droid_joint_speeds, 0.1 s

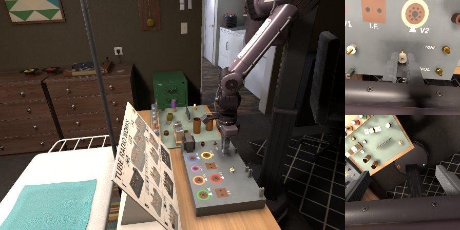R joints 149 -11 -117 70 -78 67 164, 436 88 574, 0 0 -100, 0 -100 0, 110. L joints 69 113 -126 105 -35 -4 105, 130 547 80, 0 0 -100, 47 -88 0, 14. Torso joints 934. Base. Camera 41 1250 595, 35 -81 -46, -93 -37 -5

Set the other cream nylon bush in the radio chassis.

[0.00, 0.00, 0.00, 0.00, 0.00, 0.00, 0.00, 0.00, 0.00, -0.01, -0.01, -0.02, 0.01, 0.01, 0.00, 1.00, 0.000, 0.000, 0.000, 0.00]
